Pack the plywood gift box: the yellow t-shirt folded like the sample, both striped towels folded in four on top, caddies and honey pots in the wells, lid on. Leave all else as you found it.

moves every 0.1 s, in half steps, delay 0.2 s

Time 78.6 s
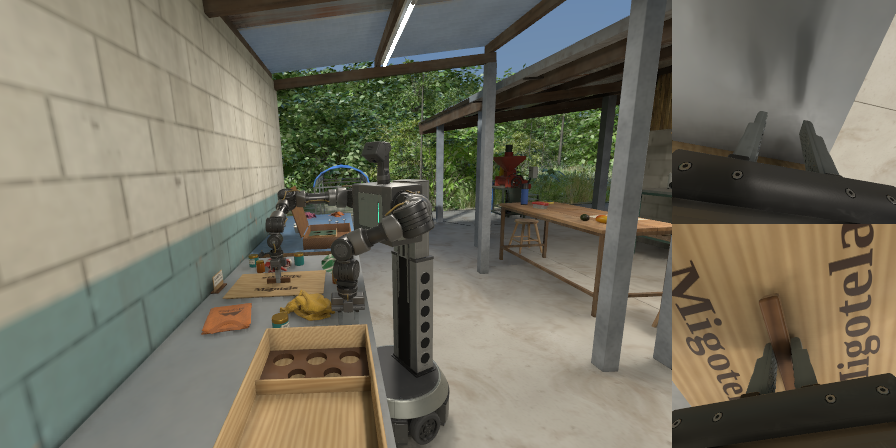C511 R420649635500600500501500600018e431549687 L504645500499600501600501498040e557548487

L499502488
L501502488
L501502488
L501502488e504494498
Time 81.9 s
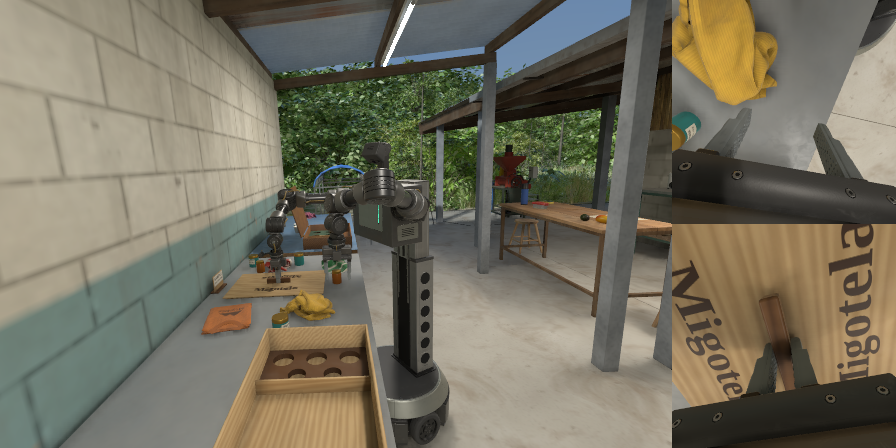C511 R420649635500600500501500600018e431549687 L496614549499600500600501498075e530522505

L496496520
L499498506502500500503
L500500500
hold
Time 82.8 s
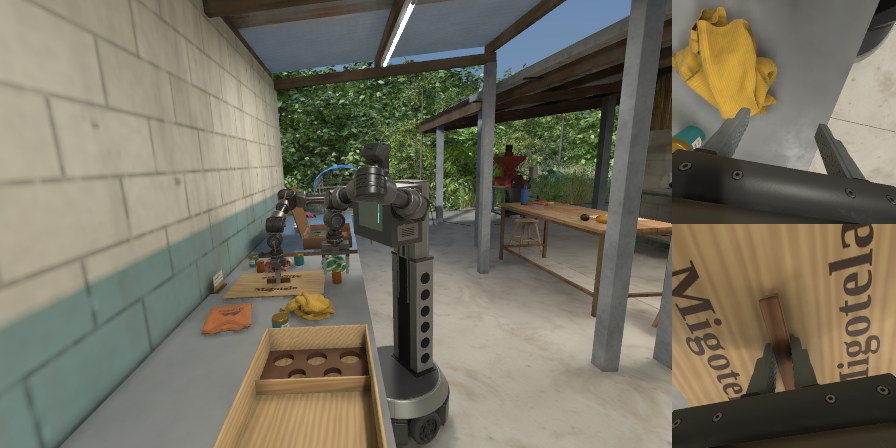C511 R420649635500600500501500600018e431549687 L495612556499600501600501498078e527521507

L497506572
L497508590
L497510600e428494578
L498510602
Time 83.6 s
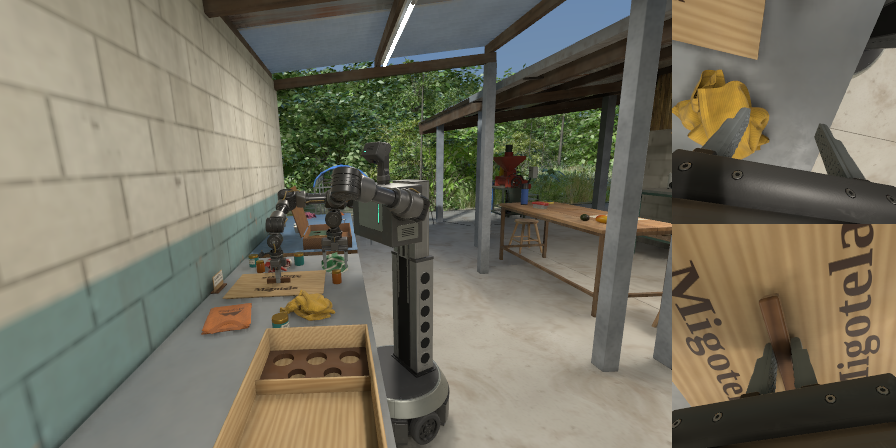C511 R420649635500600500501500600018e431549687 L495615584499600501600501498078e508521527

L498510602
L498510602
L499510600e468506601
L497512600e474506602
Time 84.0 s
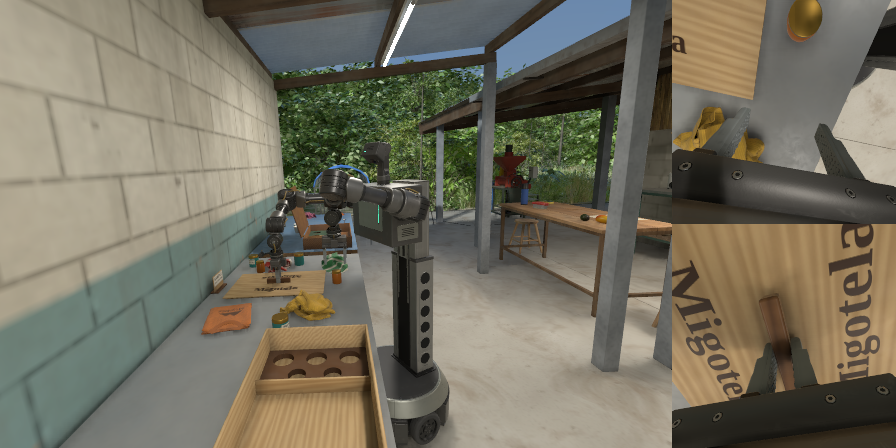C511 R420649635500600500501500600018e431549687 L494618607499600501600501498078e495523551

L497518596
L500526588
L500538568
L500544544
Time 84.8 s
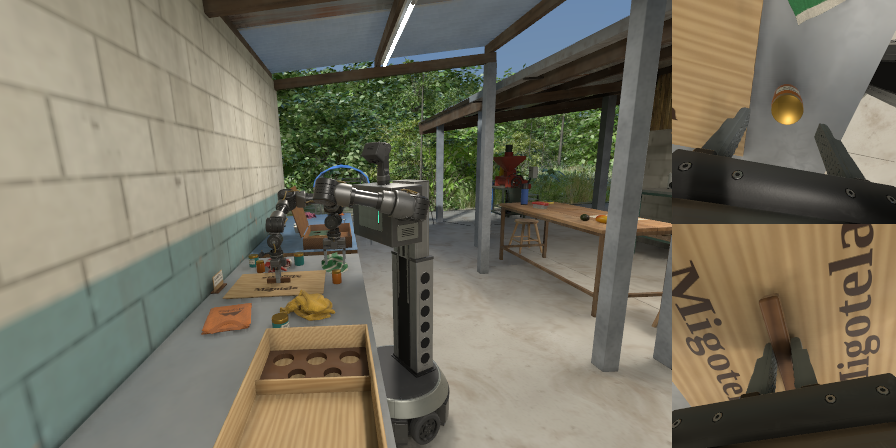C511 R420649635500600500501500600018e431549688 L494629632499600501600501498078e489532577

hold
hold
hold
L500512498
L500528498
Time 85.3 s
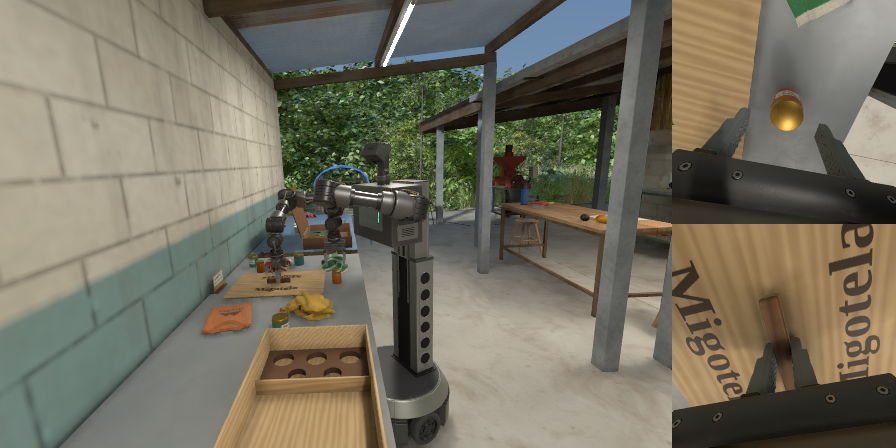C511 R420649635500600500501500600018e431549688 L493630633499600501600501498078e488533578

L500550498
L500562500
L502560498
L500552498
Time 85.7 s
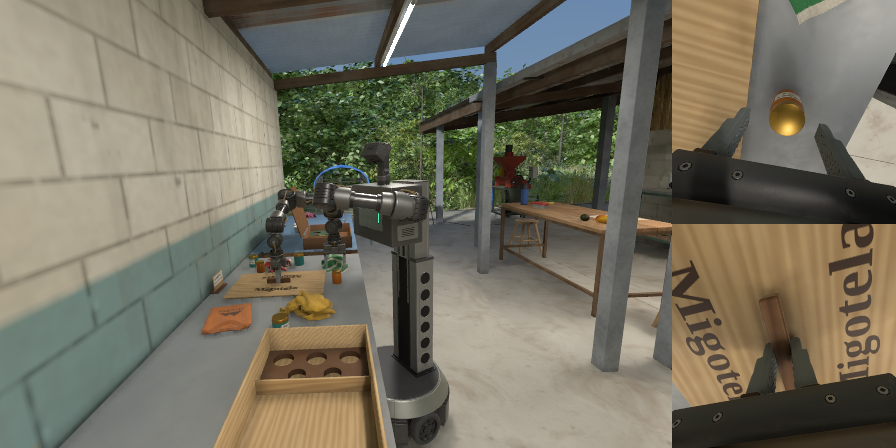C511 R420649635500600500501500600018e431549688 L493635632499600501600501498078e488537578

L500538498e496544498
L500526500e498542498
L502514500e499530494
Le500510500
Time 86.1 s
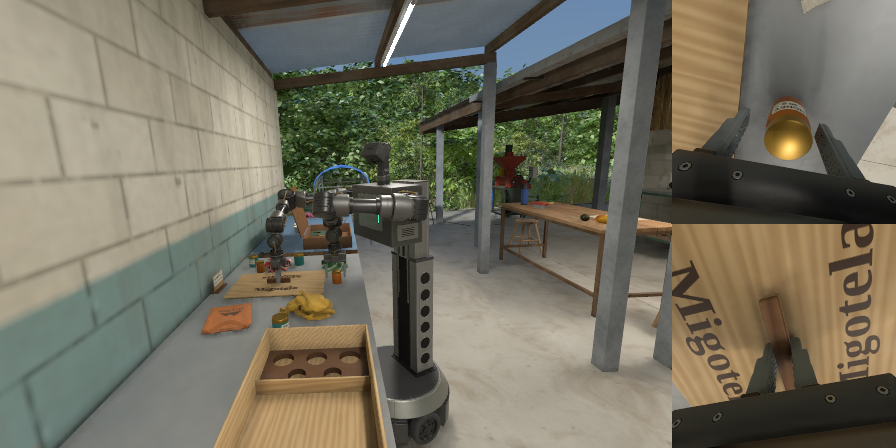C511 R420649635500600500501500600018e431549687 L493646632499600501600501498078e486548579

hold
hold
hold
L500500500500500500460
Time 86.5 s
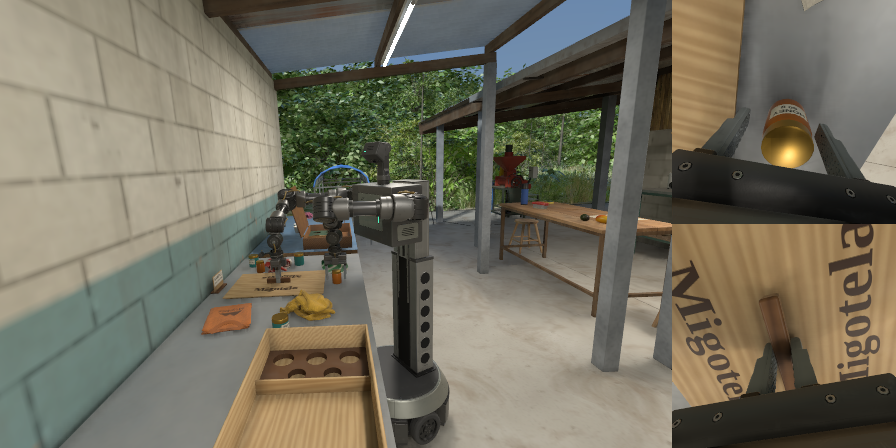C511 R420649635500600500501500600018e431549687 L494647632499600501600501498078e486550578

L500500500500500500460
L500500500500500500460
hold
L500500500500500500460
L500500500500500500460
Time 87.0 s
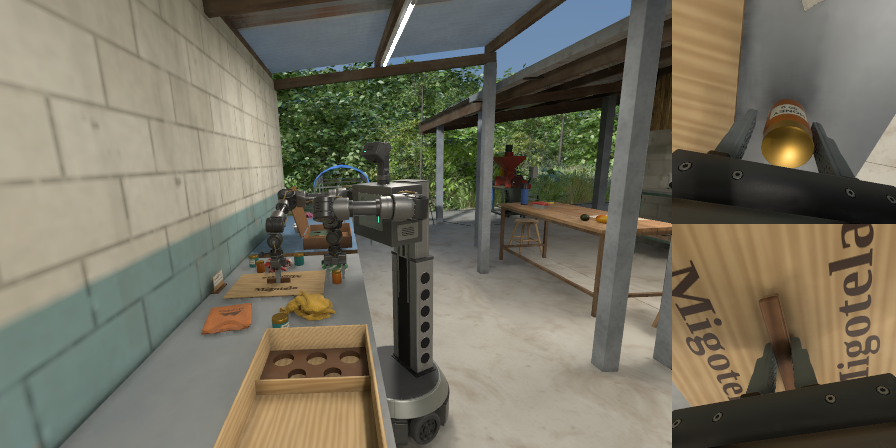C511 R420649635500600500501500600018e431549687 L494647632499600501600501498048e486550578

L500500500500500500490
L500500500500500500490
L500500500500500500490
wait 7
L500496500
L500490500
L500484500
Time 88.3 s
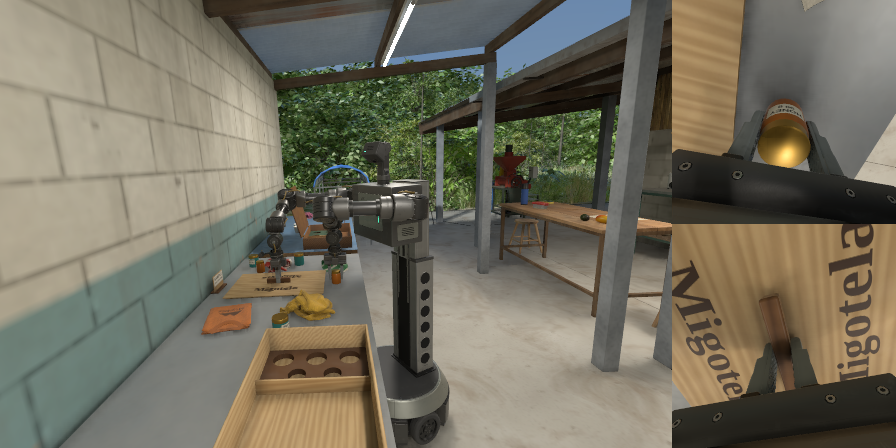C511 R420649635500600500501500600018e431549687 L494647632499600501600501498047e486550578

L500480500
L500478500
L500476498
L500478498
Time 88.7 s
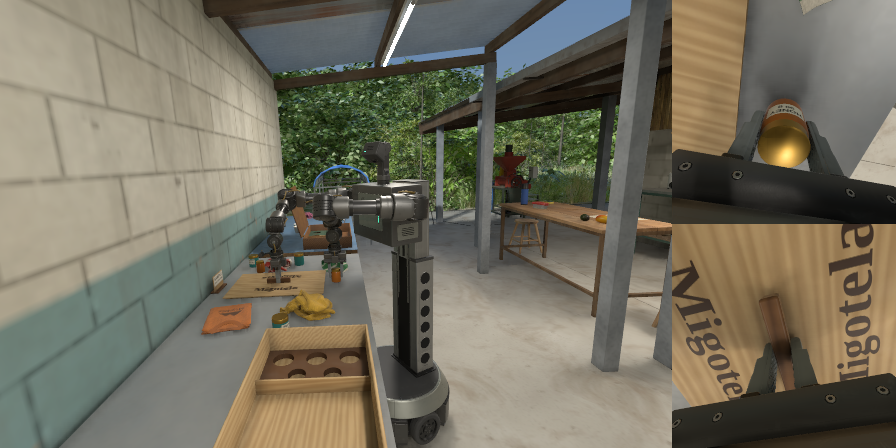C511 R420649635500600500501500600018e431549687 L493644632499600501600501498047e486547578

L500482500
L500488500
L500492500
hold
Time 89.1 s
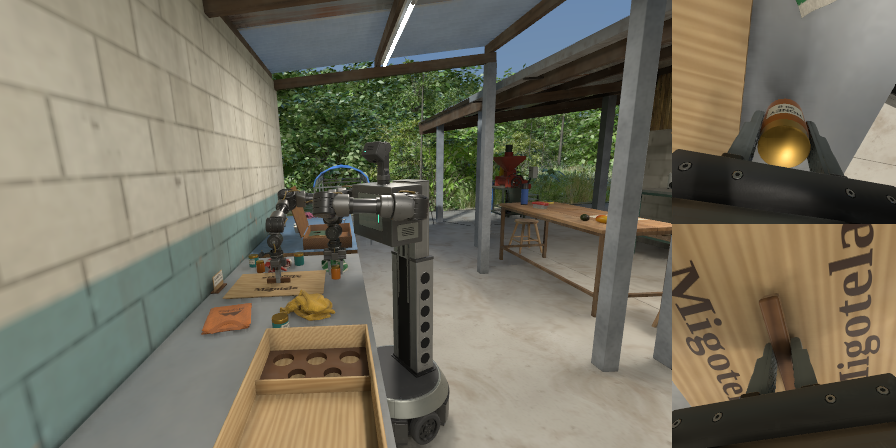C511 R420649635500600500501500600018e431549687 L494640632499600501600501498047e487545578

hold
L500498500
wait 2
L505484494
L509468487
L514446477
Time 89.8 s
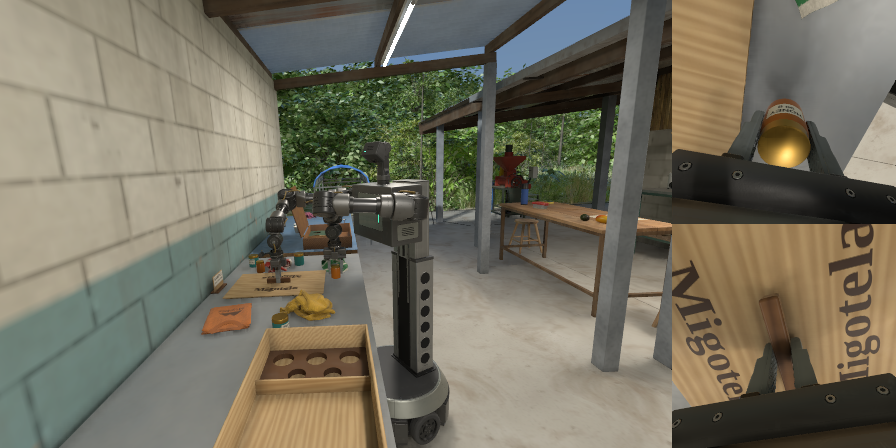C511 R420649635500600500501500600018e431549687 L493640632499600501600501498047e487544577

L517436467
L518440456
L517452445
L515472431
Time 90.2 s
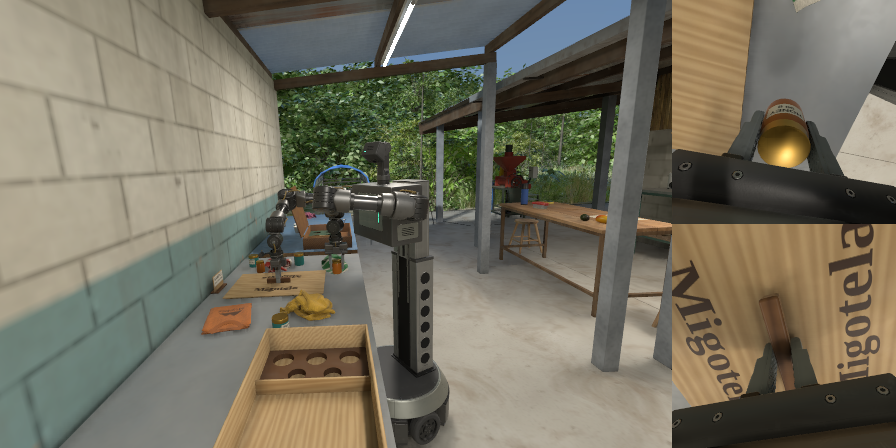C511 R420649635500600500501500600018e431549687 L496630627499600501600501498047e488535570

L512484421
L510494415
L508496414e526490416
L510496415e530490416
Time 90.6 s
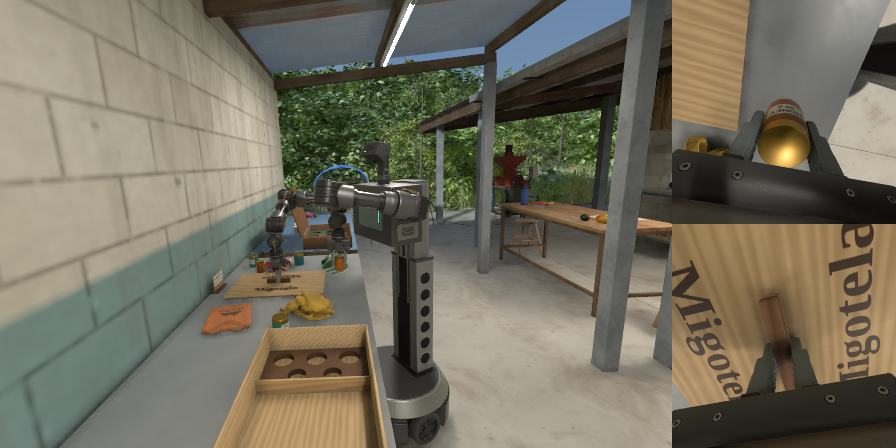C511 R420649635500600500501500600018e431549688 L499624614499600501600501498047e491532556

L510496415e534494415
L510496415e538496415
L510498415e544492416
L510496415e549478424
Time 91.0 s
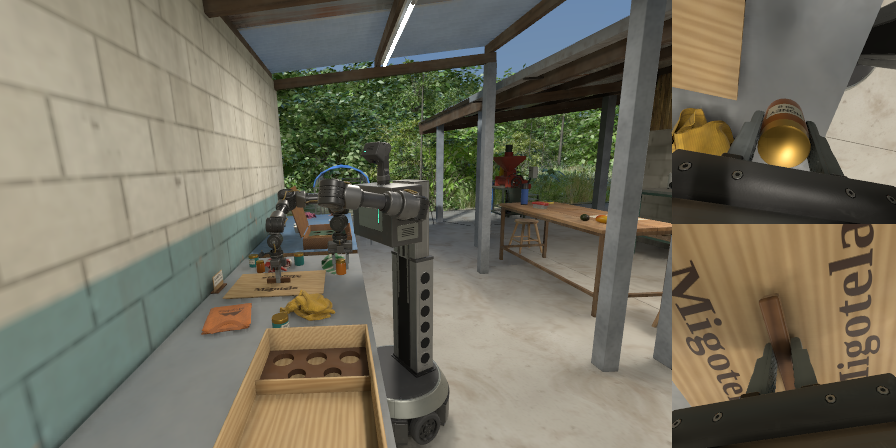C511 R420649635500600500501500600018e431549688 L501624597499600501600501498047e498531539

L510496415e555472427
L508494414e559480425
L510496413
L510494413
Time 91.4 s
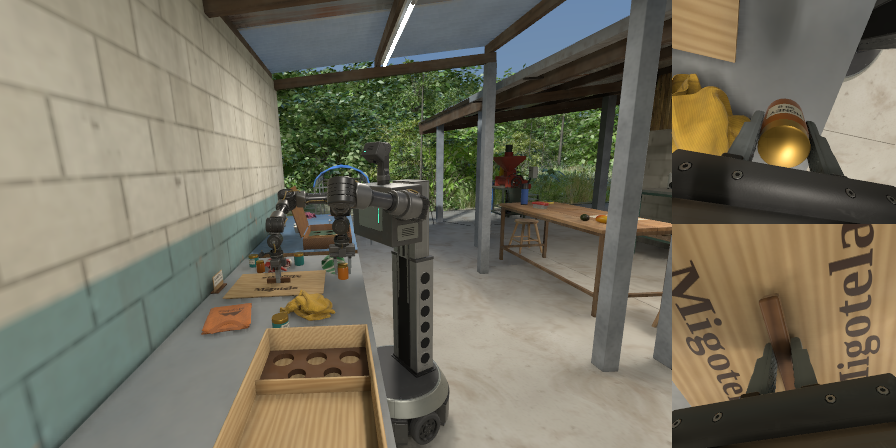C511 R420649635500600500501500600018e431549688 L503623580499600501600501498047e508527523

L510496415
R500498500 L508496414
R500494500 L506500414
R500486500 L504502414
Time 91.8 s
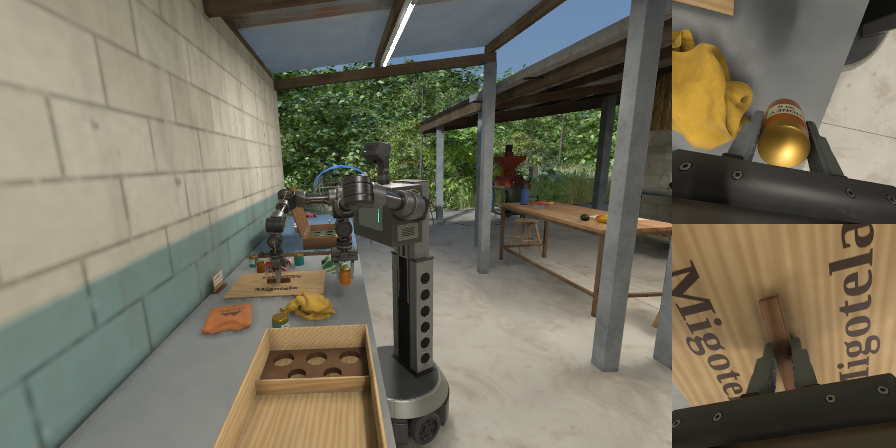C511 R420649635500600500501500600018e431549688 L504623564499600501600501498047e522528508

R500478500 L502506414e571508450
R502470498 L502506414
R502468500 L502508414
R502464500 L502508416
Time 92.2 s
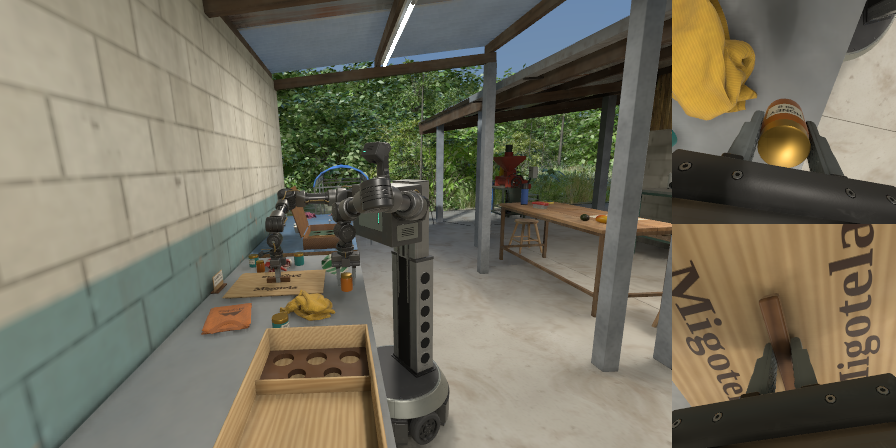C511 R420647635500600500501500600018e431547688 L505624547499600501600501498047e536530498

R500464500 L500510416
R500466500 L498510415
R502468500 L500510414
R502468500 L500508414e544510484
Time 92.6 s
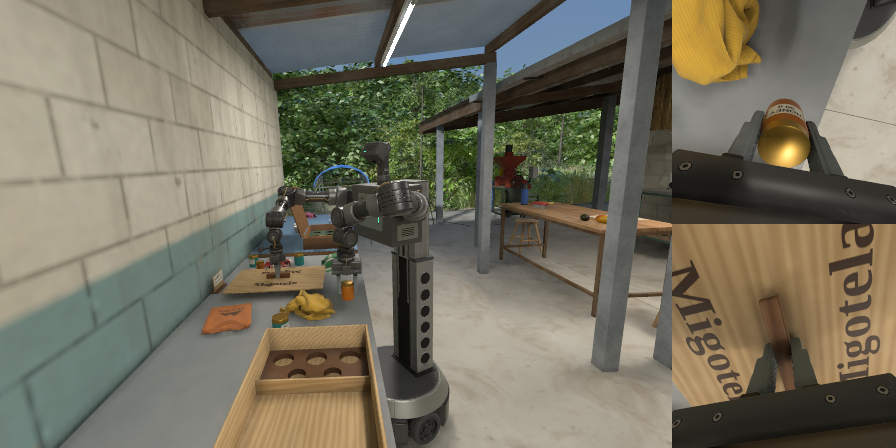C511 R420641635500600500501500600018e431544689 L505626530499600501600501498047e548534491

R502468500 L500508414e542506486
R500470500 L500508416e535504489
R500468500 L500510416
R500466500 L500512418
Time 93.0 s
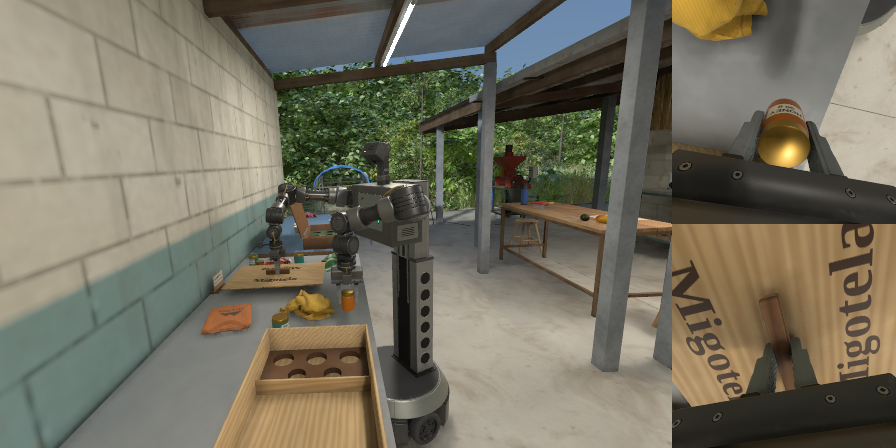C511 R420636635500600500501500600018e432541690 L505628513499600501600501498047e557536488

R502460498 L501520424
R501448494 L501536442
R501434488 L500554460
R501432486e513446489 L500560478
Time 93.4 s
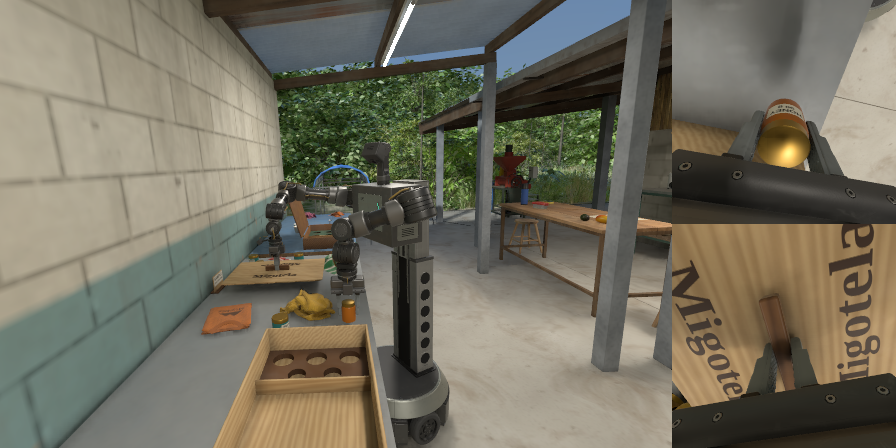C511 R420629635500600500501500600018e432536690 L504631498499600501600501498047e560539487

R501440486e515442485 L501556488
R501452490e513452487 L503544494
R501464494e509472493 L500528496
R500478498e504486498 L500514498
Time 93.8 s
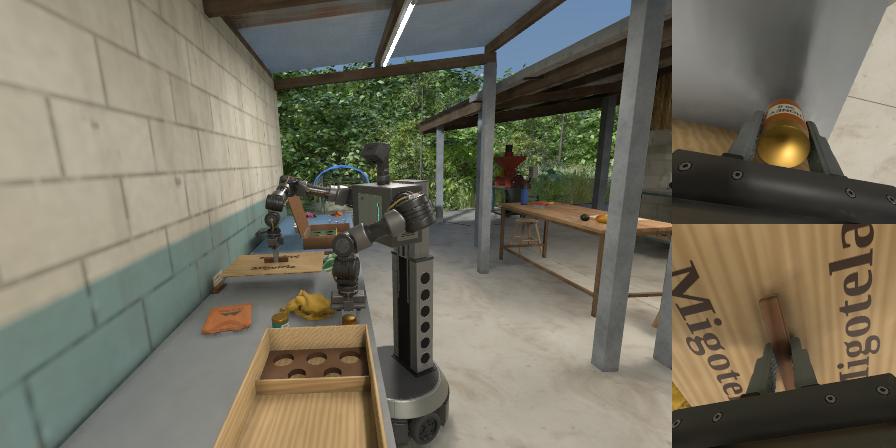C511 R420618632500600500501500600018e435527688 L504643493499600501600501498047e558545487

Re502494500
hold
R502496500
hold
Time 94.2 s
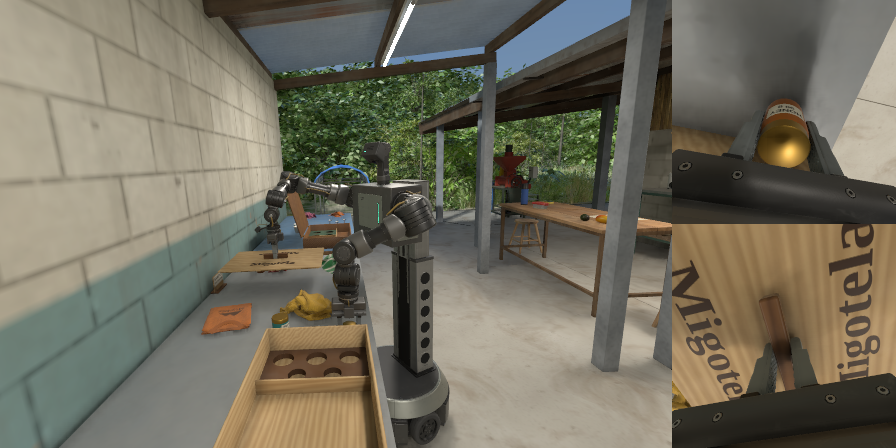C511 R420615632500600500501500600018e435525688 L504646493499600501600501498047e558546487

hold
hold
R502494500 L502496502
hold
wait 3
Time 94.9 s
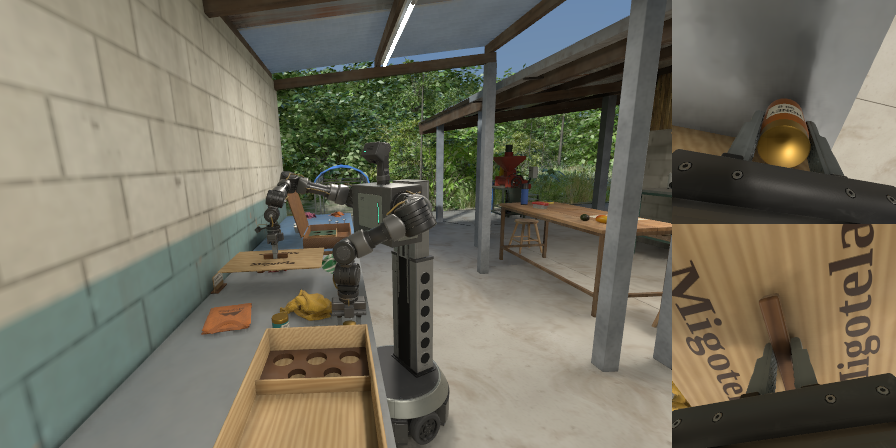C511 R420615632500600500501500600018e435525688 L504645493499600501600501498047e558546487

L500502500
L502506500
L502508500
L502508500
L500508500
L500508500
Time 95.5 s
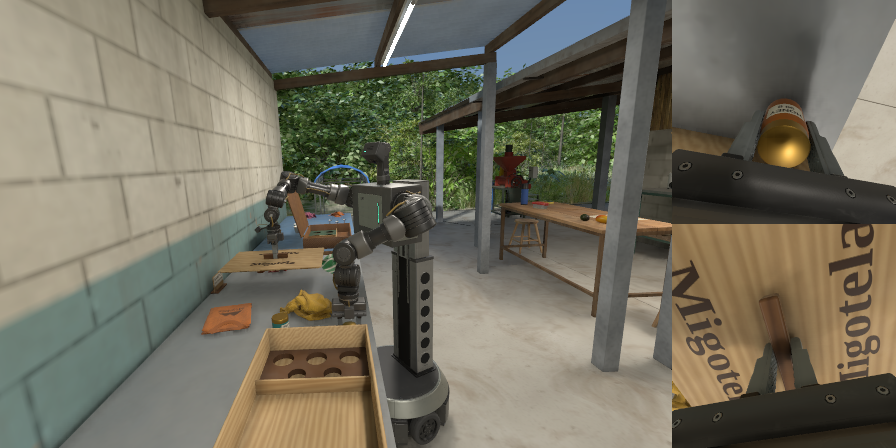C511 R420615632500600500501500600018e435525688 L505647493499600501600501498047e558547487

L502498500
L500498500
L500498500
hold
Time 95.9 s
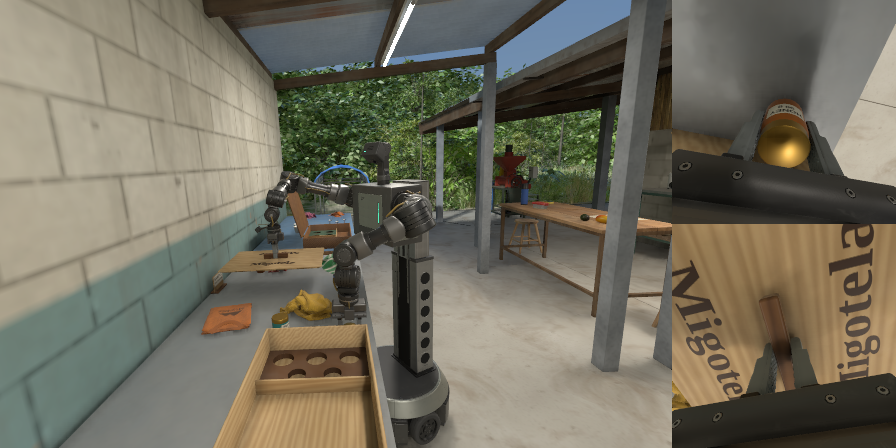C511 R420615632500600500501500600018e435525688 L505647493499600501600501498047e558547486

hold
hold
L502498500500500500528
hold
hold
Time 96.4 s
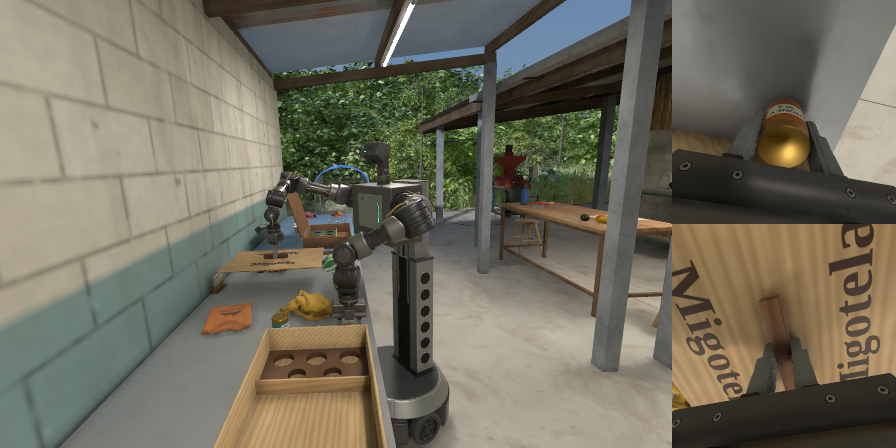C511 R420615632500600500501500600018e435525688 L504647493499600501600501498047e558547487

L500498502
L500500502
hold
hold
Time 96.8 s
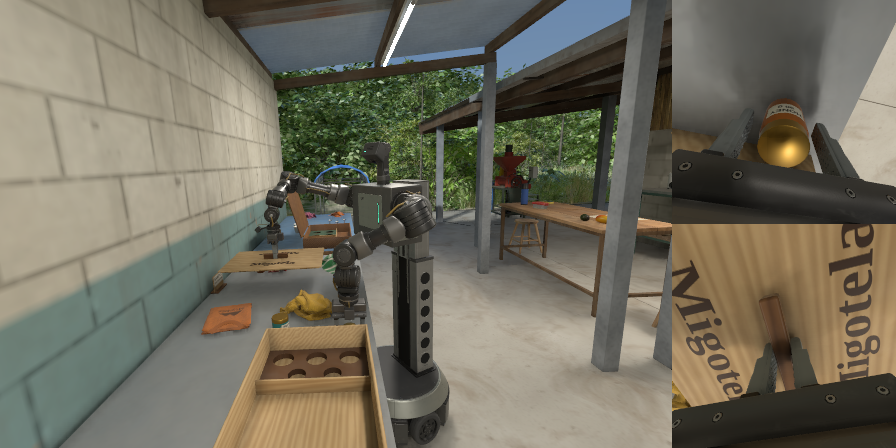C511 R420615632500600500501500600018e435525688 L504647493499600501600501498075e558547487

hold
R503494494 L502482500
R501492488 L502460500
R502490478 L502434502
R500490474 L502418502
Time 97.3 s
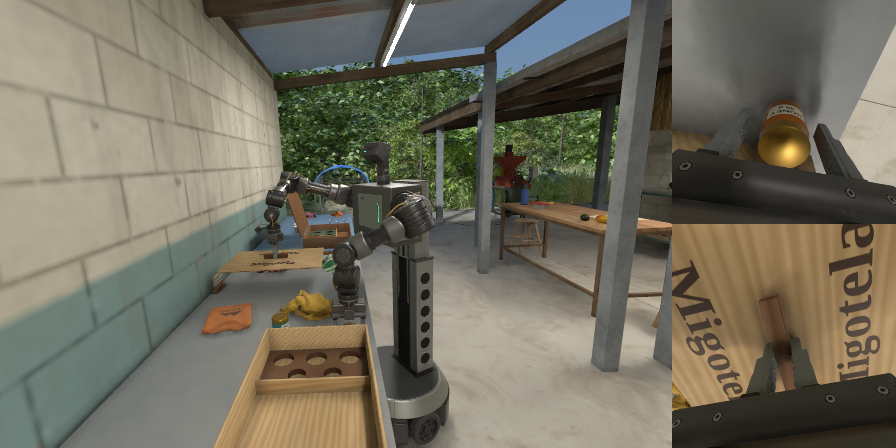C511 R420615631500600500501500600018e435525687 L504645493499600501600501498075e558546486

R501490468 L501410508
R503490466 L502414516
R506490462 L503426536e505458507
R506492460 L503440557e495458510
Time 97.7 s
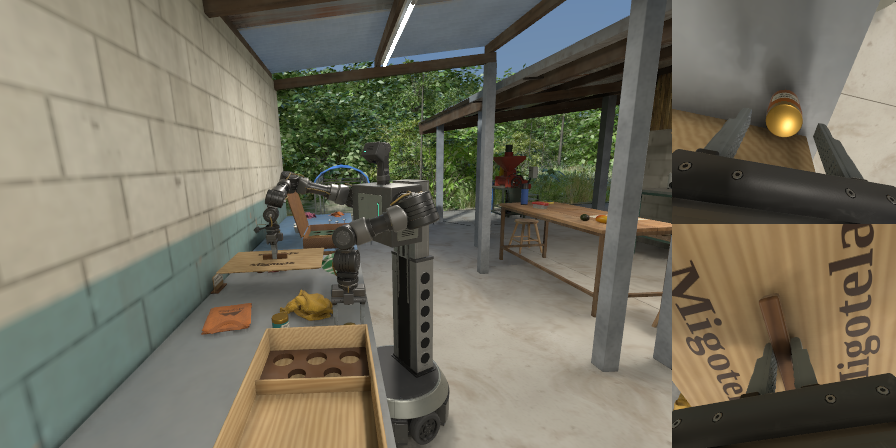C511 R420614626500600500501500600018e436525681 L504630494499600501600501498075e562538487

R508492457 L501448572e485452515
R508492455 L502452581e482452516
R509492453 L502452583e480456516
R508494455 L504454583e480460516
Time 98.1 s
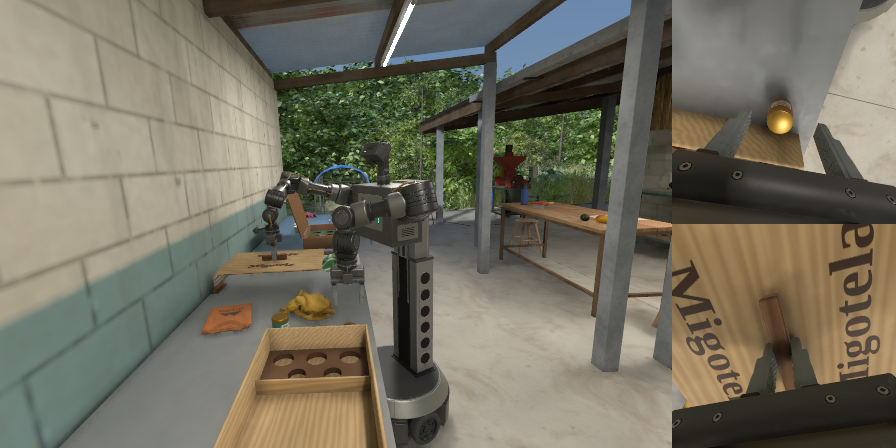C511 R421613618500600500501500600018e438525673 L505618505499600501600501498075e560529489

R508492455 L502454583e474456522
R510492457 L502454581e473446528
R508492461 L501458570e475448528
R507494467 L502466560
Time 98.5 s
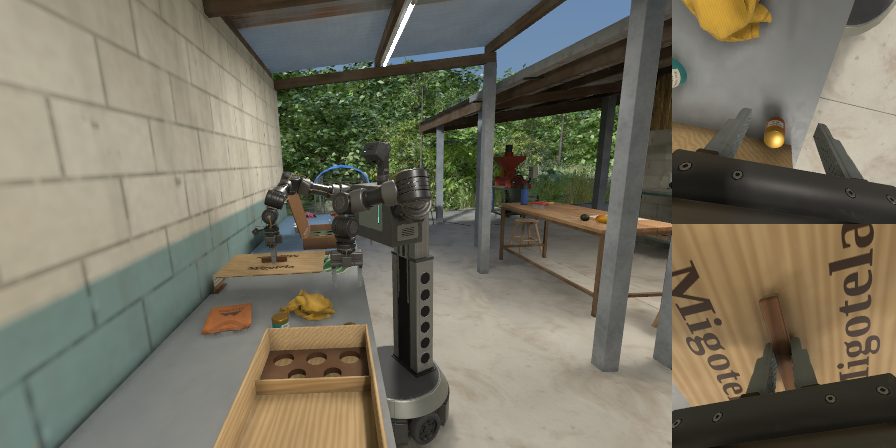C511 R422613608500600500501500600018e440526664 L505609521499600500600501498075e556520493

R504494476 L502474544
R504494482 L503482530
L502490516
hold
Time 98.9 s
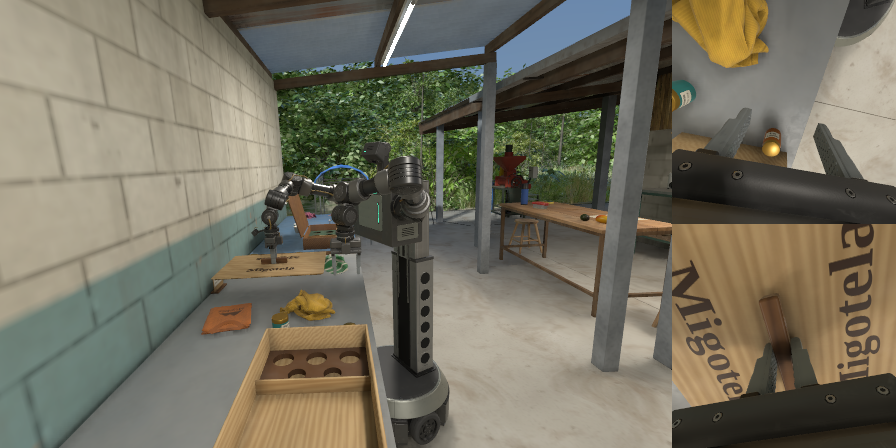C511 R423613603500600500501500600018e442526659 L505604531499600500600501498075e553515496

hold
hold
hold
hold
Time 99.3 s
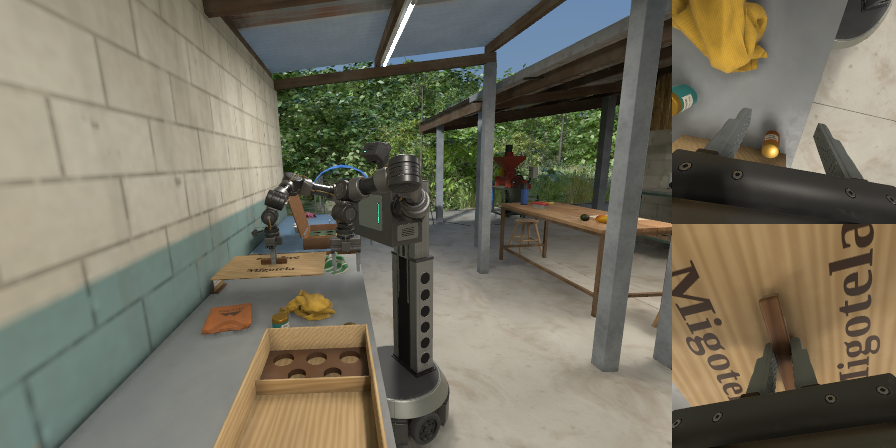C511 R423612602500600500501500600018e442526658 L505602533499600501600501498075e552514497

R502494502 B500500501
L504500500 B500500503
R500494504 L506500499 B500500504
R500496504500502500500 L506498497 B500500506
R499496508 L506498497500498500500 B500500507
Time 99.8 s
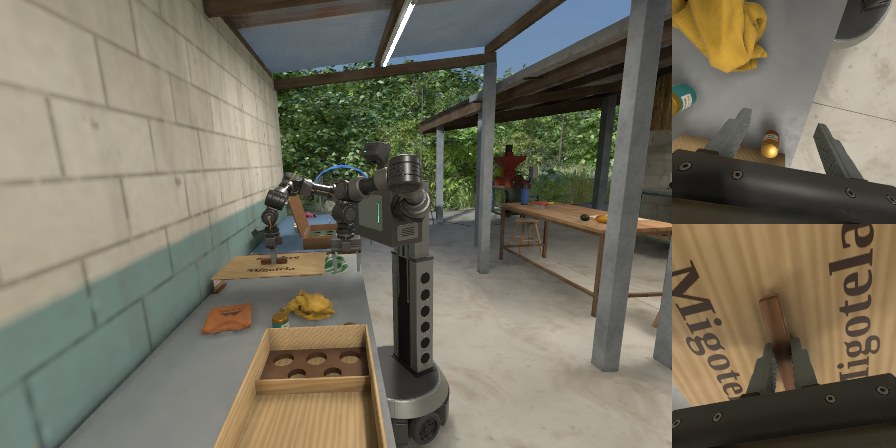C511 R424612601500600500500500600018e442526658 L506603532499600501600501499075e553514497

R499496510500502500500 L508498497 B500500509
R497494516500502500500 L508500499 B500500510
R496494518500504500500 L506500499 B500500511
R496494522500504500500 L506500499500498500500 B500500512
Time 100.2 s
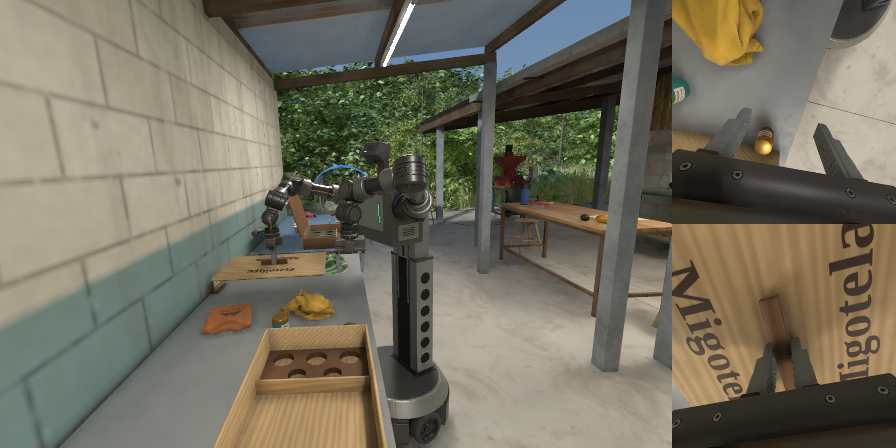C511 R424613599500600500500500600018e441526657 L510602530499600501600501502075e558514496

R496494522500504500500 L506500499 B500500513
R494494526500504500500 L506498499 B500500515
R491494527500506500500 L506498499 B500500515
R491496531500506500500 L506498499 B500500517
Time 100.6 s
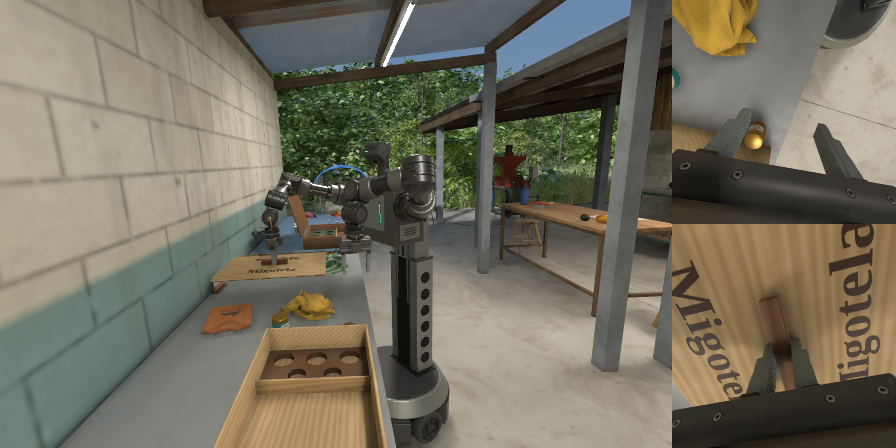C511 R425612598500600500499500600018e439526656 L515603528499600501600501507075e565515495

R491494533500506500500 L506500499500498500500 B500500517
R493494535500506500500 L506500499 B500500519
R490494537500508500500 L506500499 B500500520
R490496539500508500500 L506498499 B500500521
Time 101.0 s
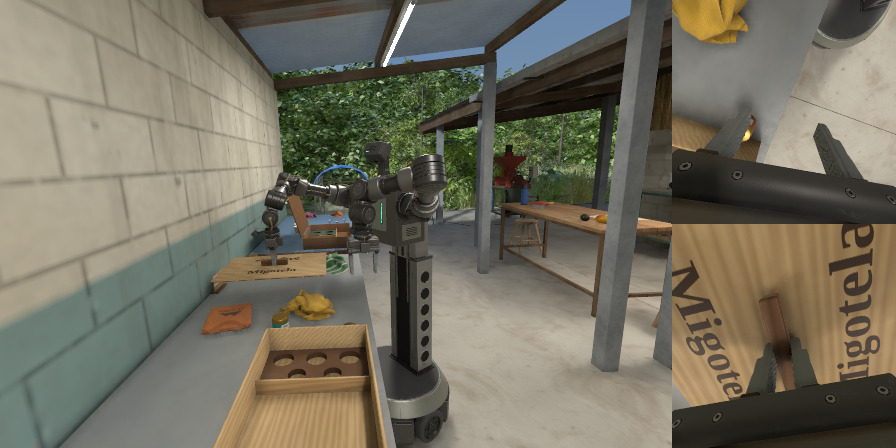C511 R425612597500600500498500600018e436526655 L522603525499600501599501513075e573515495

R488494541500508500500 L506498499 B500500521
R486494545500508500500 B500500522
R486494547500508500500 L504500500498498500500 B500500523
R488496547500508500500 L504500500 B500500523
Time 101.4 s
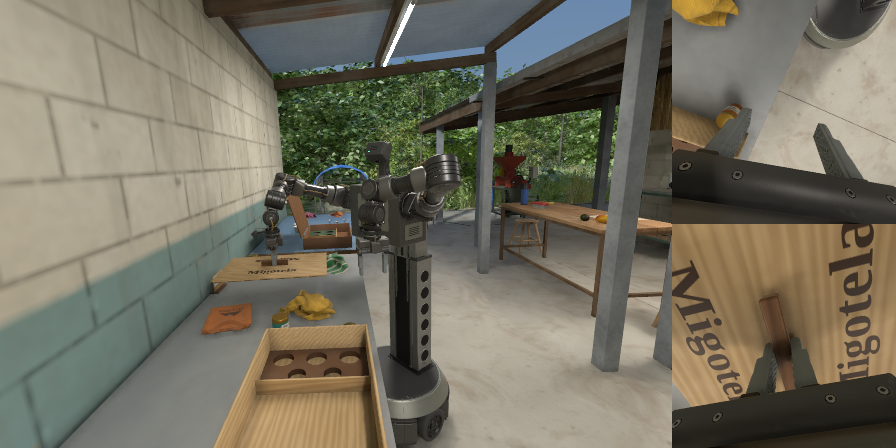C511 R425612596500600500497500600018e432526654 L531602522499600501598501519075e584515495

R488496547500510500500e488494543 L504500500 B500500524
R485496549500510500500e488494545 L504498500 B500500524
R485494551500510500500e488494547 L506498501 B500500525
R485494553500510500500e485496549 B500500525
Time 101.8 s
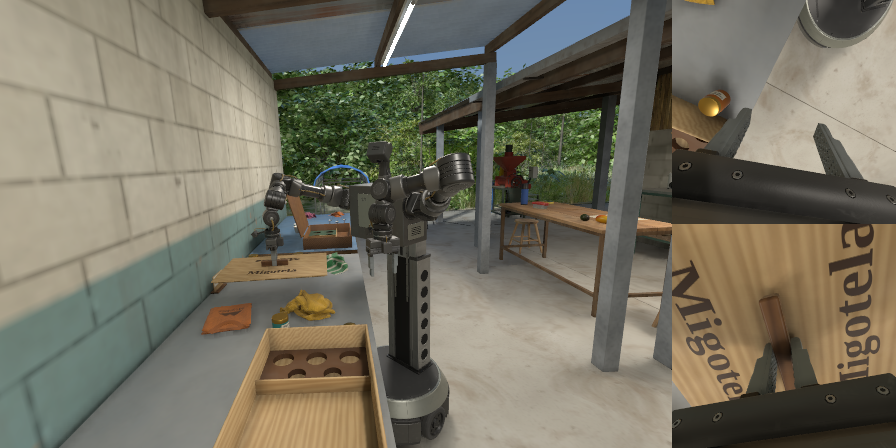C511 R426613595500600500496500600018e428525653 L540603519499600500596501527075e594515497

R485494553500510500500 L504500500 B500500525
R483494553500510500500 B500500525
R483496555502510500500 B500500526
R483496555502510500500 B500500526
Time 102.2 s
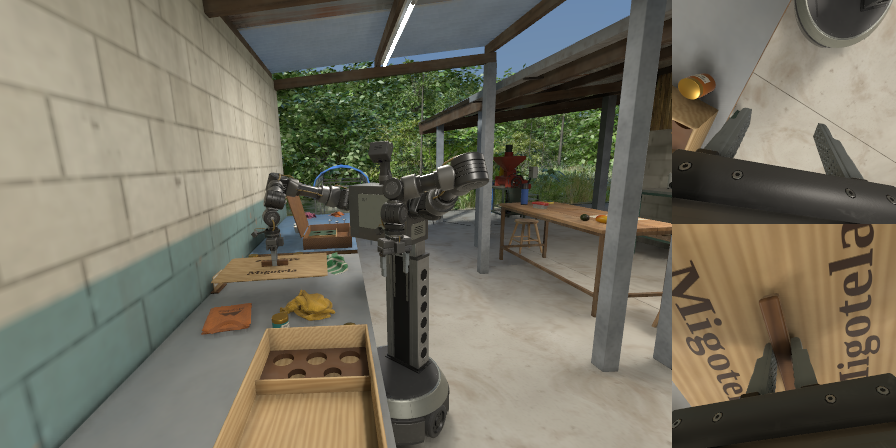C511 R426612594500600499496501600018e424525653 L550602517499600500594501534075e606515499

R485494555500510500500 B500500525
R485494555500512500500 B500500525
R483494557500512500500 B500500526
R483496555500510500500 B500500526
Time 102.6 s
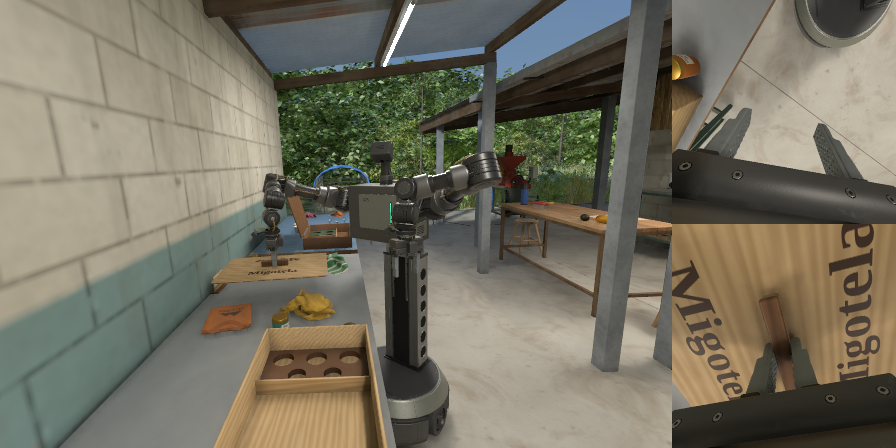C511 R426612594499600500496500600018e421526652 L559603516499600500591501541075e617515502

R485496553500510500500 B500500524
R485496553500510500500 L500500500 B500500524
R483494555500510500500e491498553 B500500523
R483494555500510500500e491500555 B500500523
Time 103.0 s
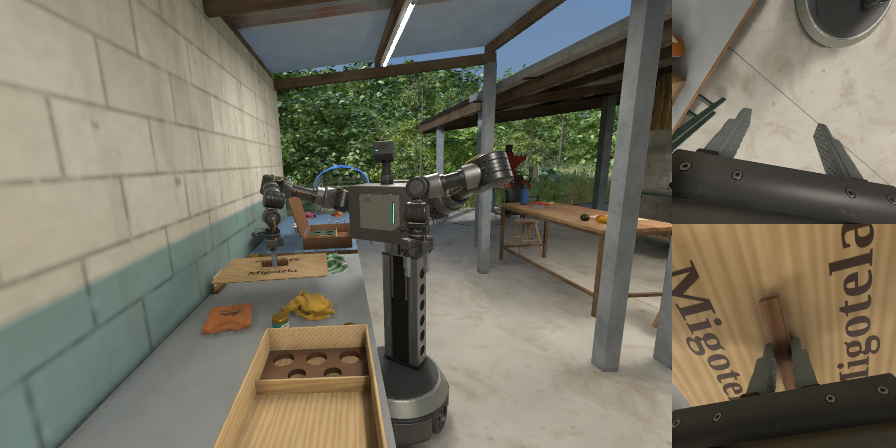C511 R426613594499600500496500600018e418527651 L568603516499600500589501546075e625515505

R485494551500510500500e493498550 L500498500 B500500523
R485494549500510500500 L498498500 B500500522
R486494547500510500500 L498500500 B500500521
R486496547502510500500 L498500502 B500500520
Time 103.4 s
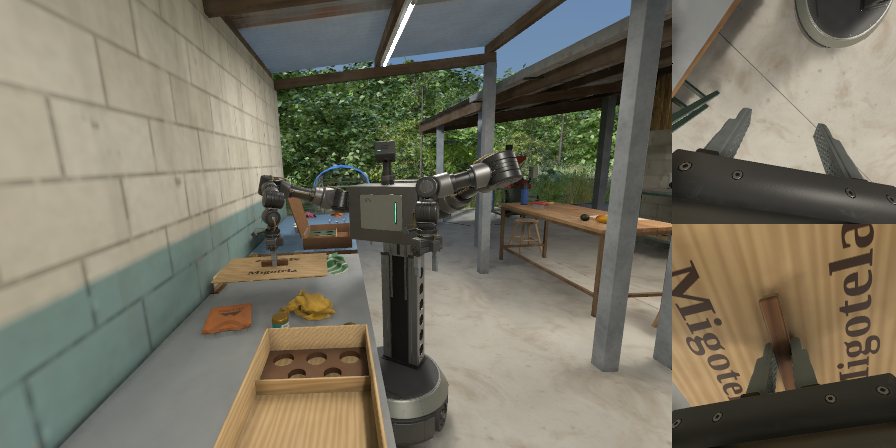C511 R426612594500600499495501600018e415527651 L577602516499600500585501553075e636515510

R486496545500508500500 L496500502 B500500519
R486496545500508500500 B500500518
R488496543500508500500 L498500500500502500500 B500500517
R490496541500508500500 L498500500 B500500517
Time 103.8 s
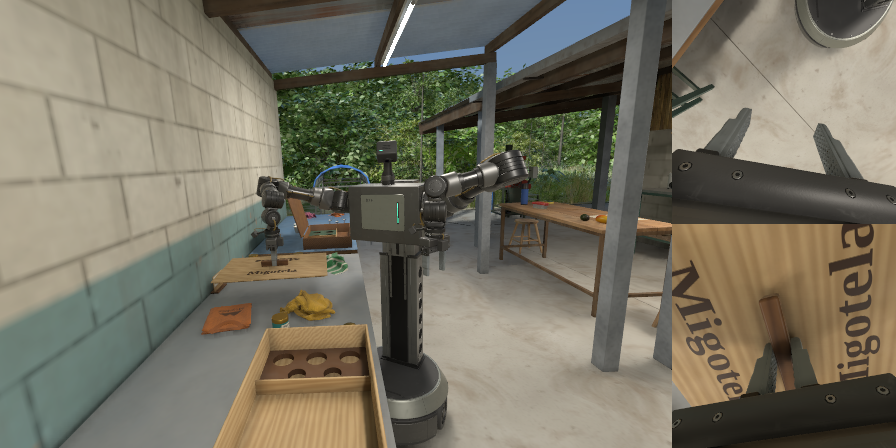C511 R426612594500600500496500600018e414528651 L583602517499600500582501557075e641515513

R490494537500508500500 L496500500 B500500515
R489494535500508500500 L496500500 B500500514
R489494533500506500500 L496498500 B500500513
R491496531500506500500 L496500500500502500500 B500500512
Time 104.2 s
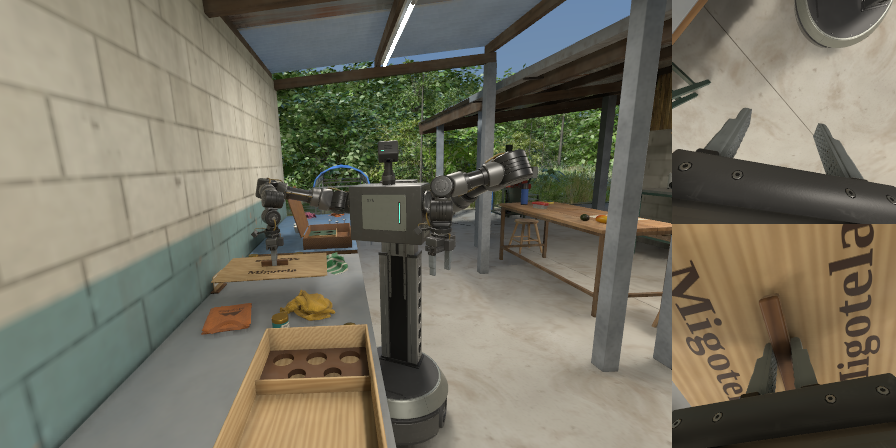C511 R426612595500600500497500600018e412530652 L588603517499600500580501560075e646515516

R493496529 L496500500 B500500510
R494496526500506500500 L496500500 B500500509
R494494524 L494500499500502502500 B500500507
R494494520500504500500 L494500499 B500500506
